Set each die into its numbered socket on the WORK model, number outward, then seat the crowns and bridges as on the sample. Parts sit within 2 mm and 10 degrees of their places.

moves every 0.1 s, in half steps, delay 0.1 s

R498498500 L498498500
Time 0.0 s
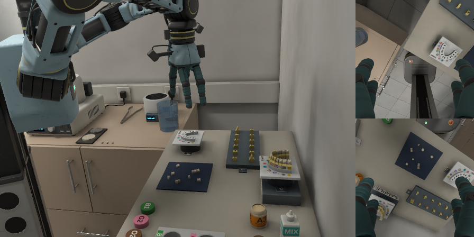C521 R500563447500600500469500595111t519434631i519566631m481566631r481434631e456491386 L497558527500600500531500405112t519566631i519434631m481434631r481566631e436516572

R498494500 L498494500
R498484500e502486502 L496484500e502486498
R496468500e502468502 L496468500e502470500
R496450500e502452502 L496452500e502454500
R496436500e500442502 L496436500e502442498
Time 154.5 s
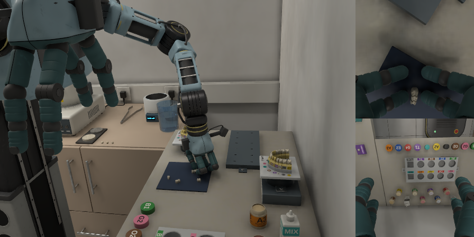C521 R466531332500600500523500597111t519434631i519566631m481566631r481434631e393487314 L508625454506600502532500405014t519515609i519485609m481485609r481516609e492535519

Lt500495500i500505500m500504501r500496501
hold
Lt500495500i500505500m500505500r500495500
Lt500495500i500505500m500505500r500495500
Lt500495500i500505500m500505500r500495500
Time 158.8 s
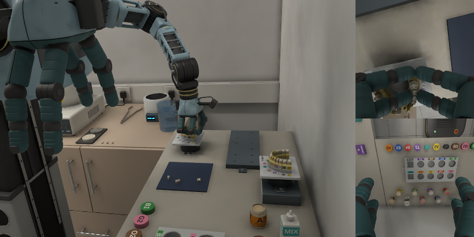C521 R466531333500600500523500597111t519434631i519566631m481566631r481434631e393487314 L504610486506600497456500410000t519507608i519492609m481490609r481510609e473518549

Le506498496
hold
hold
hold
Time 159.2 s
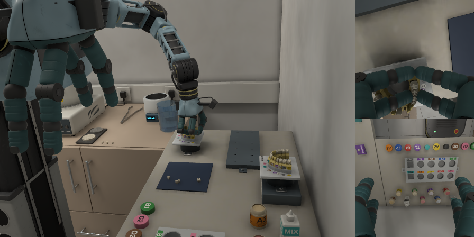C521 R466531333500600500523500597111t519434631i519566631m481566631r481434631e393487314 L504610486506600497456500410000t519507608i519492609m481490609r481510609e473518549

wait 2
Lt500502500i500498500m500499500r500501500
Lt500506500i500495500m500497500r500503500
Lt500507500i500493500m500495500r500505500
Lt500506501i500494501m500495501
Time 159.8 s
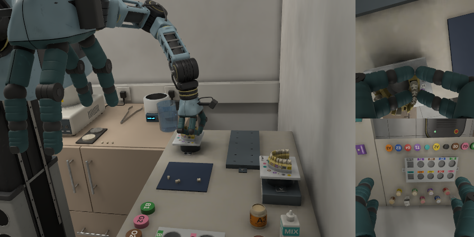C521 R466531333500600500523500597111t519434631i519566631m481566631r481434631e393487314 L504610486506600497456500410003t519510608i519491609m481489609r481511609e474518549

hold
L498498500i500498500
L498492500
L498486500
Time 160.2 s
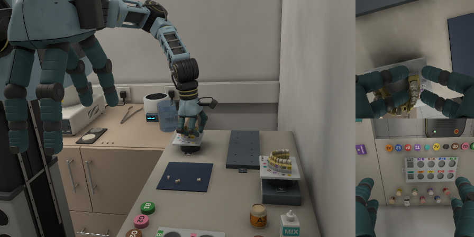C521 R466531333500600500523500597111t519434631i519566631m481566631r481434631e393487314 L504610486506600497456500410014t519515609i519485609m481484609r481515609e474518549

L498476496
L493468488
L484468463498500494500
L474474435495500488500
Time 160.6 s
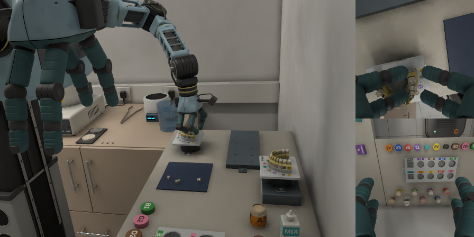C521 R466531333500600500523500597111t519434631i519566631m481566631r481434631e393487314 L503607485506600497456500410015t519515609i519485609m481484609r481515609e473517549

L463482406491498480500
L456490386489500475500
L451502377484500473500e558544435
L449516373484500471500e562558420
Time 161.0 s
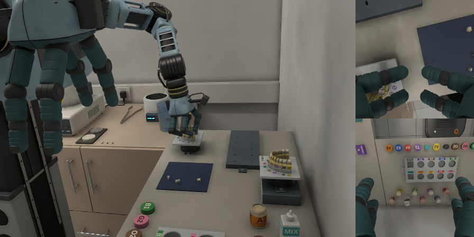C521 R466531333500600500523500597111t519434631i519566631m481566631r481434631e393487314 L498604470517598493456501410015t519516609i519485609m481484609r481515609e478520545

L447538375484500473500e559574403
L449556379487500477500e548586391
L456570398489500483500
L466572424491500488500
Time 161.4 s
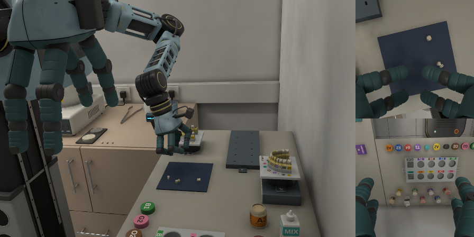C521 R466531332500600500523500597111t519434631i519566631m481566631r481434631e393487314 L491610451530594487456501410015t519516609i519485609m481484609r481515609e487530531

L477558455
L487542479
hold
hold
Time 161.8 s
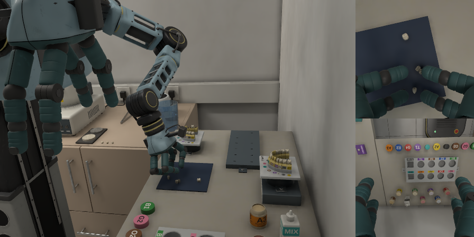C521 R466531332500600500523500597111t519434631i519566631m481566631r481434631e393487314 L488619443534593484456500410015t519516609i519485609m481484609r481515609e489540520

hold
hold
hold
L500506504
L500510504
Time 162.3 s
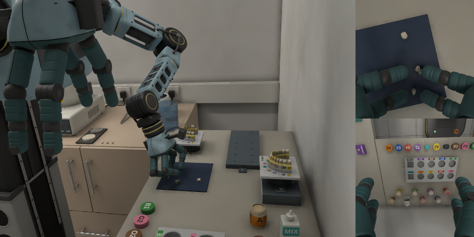C521 R466531332500600500523500597111t519434631i519566631m481566631r481434631e393487314 L488620443534593484456500410015t519516609i519485609m481484609r481515609e488541520

L498516504
L498518502498502500500
L498516502
L498512502
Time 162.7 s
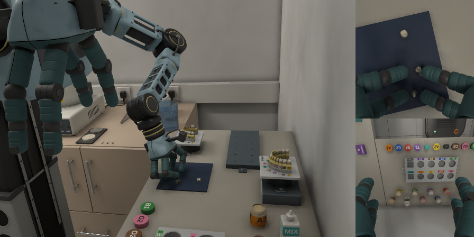C521 R466531332500600500523500597111t519434631i519566631m481566631r481434631e393487314 L488623443533593483456500410015t519516609i519485609m481484609r481515609e488541520

hold
hold
L498502502
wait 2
L500500502t500495500i500505500m500505500r500495500
hold
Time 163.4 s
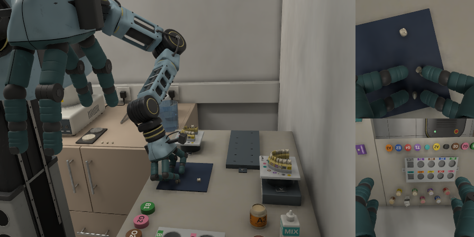C521 R466531332500600500523500597111t519434631i519566631m481566631r481434631e393487314 L488623443533593483456500410013t519515609i519485609m481485609r481514609e488542520

L500498502500500498500t500495499i500505500
Lt500495499i500505500m500504500r500495500
Lt500495500i500505500m500504500r500495500
Lt500495500i500505500m500505500r500495500
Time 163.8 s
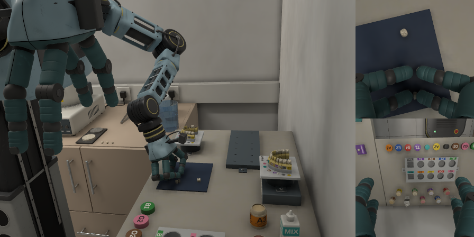C521 R466531332500600500523500597111t519434631i519566631m481566631r481434631e393487314 L488623443534593483456500410001t519509609i519491609m481490609r481509609e488542520

Li500504500m500502500r500498500
Lt500501499i500500499m500500499r500500499
Lt500501499m500500499r500500499
L498496502
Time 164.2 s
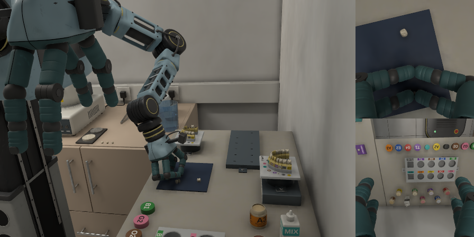C521 R466531332500600500523500597111t519434631i519566631m481566631r481434631e393487314 L488623443534593483456500410000t519507609i519493609m481491609r481508609e488542520

L498490502
L498478502
L500456508500502500500
L503432520500508500500
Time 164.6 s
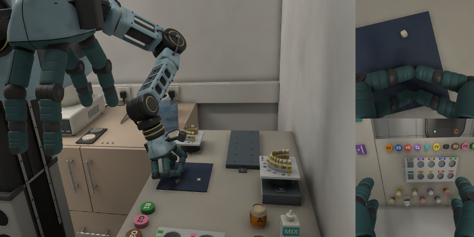C521 R466531332500600500523500597111t519434631i519566631m481566631r481434631e393487314 L488621443534593483455500410000t519507609i519492609m481491609r481508609e488541520

L506414540500520500500
L511406559500532500500
L514420577500544500500
L515440587500550500500
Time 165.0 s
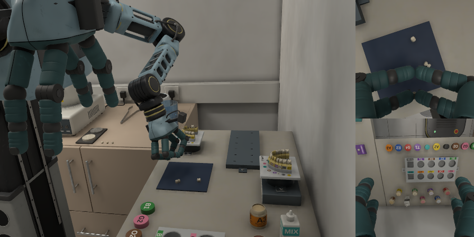C521 R466531332500600500523500597111t519434631i519566631m481566631r481434631e393487314 L490608449532593479446500416000t519507609i519492609m481491609r481508609e487533529

L513464591500554500500
L513482591500554500500
L513492591500554500500
L515496591500554500500
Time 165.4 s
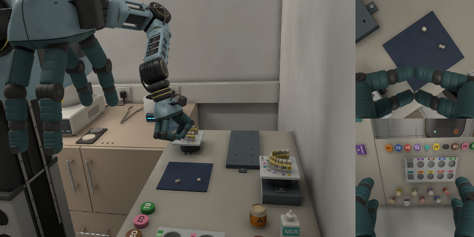C521 R466531333500600500523500597111t519434631i519566631m481566631r481434631e393487314 L492603465523593471422500438000t519507609i519492609m481491609r481508609e473518549

L515498593500554500500
L513498593500554500500
L513500591500554500500
L511498586500554500500
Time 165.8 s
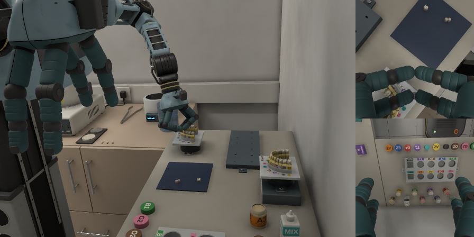C521 R466531333500600500523500597111t519434631i519566631m481566631r481434631e393487314 L494603478515593466409500460000t519507609i519492609m481491609r481508609e461513556

L508500568500554500500
L505502548498550498500
L499510526498538500500
L497518514500526500500
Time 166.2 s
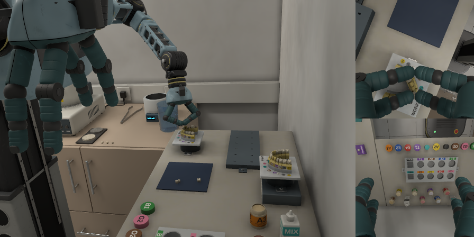C521 R466531333500600500523500597111t519434631i519566631m481566631r481434631e393487314 L495603488504593463401500489000t519507609i519492609m481491609r481508609e453511559

L496518504
L496516502
hold
hold
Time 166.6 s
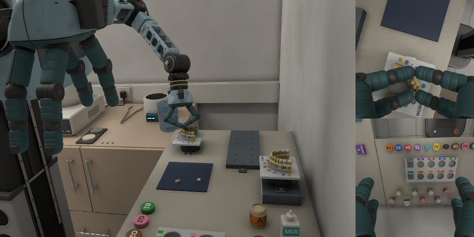C521 R466531333500600500523500597111t519434631i519566631m481566631r481434631e393487314 L495606489501593463400499495000t519507609i519492609m481491609r481508609e454512559

L498502500
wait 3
L498500500
L498502498
L498504498
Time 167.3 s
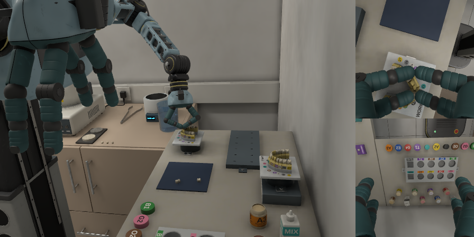C521 R466531333500600500523500597111t519434631i519566631m481566631r481434631e393487314 L495606489502593463400500495000t519507609i519492609m481491609r481508609e455512559

L498506500
L498506500500502502500
L498508500
hold
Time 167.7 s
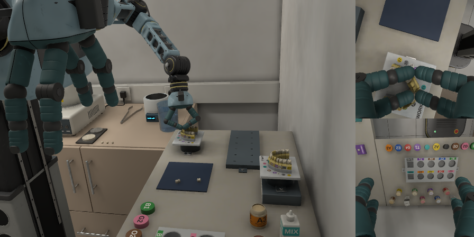C521 R466531333500600500523500597111t519434631i519566631m481566631r481434631e393487314 L495607489501593463400499495000t519507609i519492609m481491609r481508609e455512558

L498504500500500500500
hold
hold
hold
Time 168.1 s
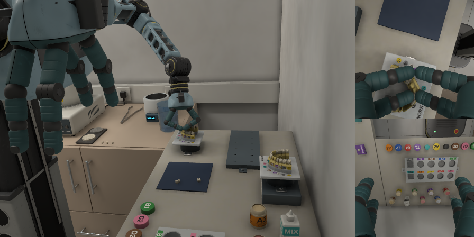C521 R466531333500600500523500597111t519434631i519566631m481566631r481434631e393487314 L495608489501593463400499495000t519507609i519492609m481491609r481508609e456512558

hold
Lt500502500i500498500m500498500r500502500
Lt500506500i500494500m500495500r500505500
Lt500508500i500493500m500494500r500507500
Li500494500m500495500
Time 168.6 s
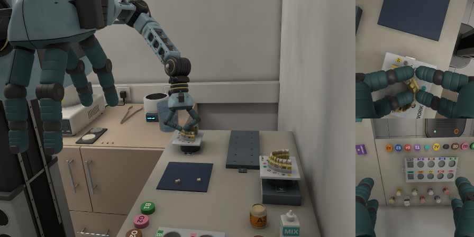C521 R466531333500600500523500597111t519434631i519566631m481566631r481434631e393487314 L495608489501593463400499495005t519511609i519489609m481489609r481511609e456512558

hold
hold
L498494500
L498488500
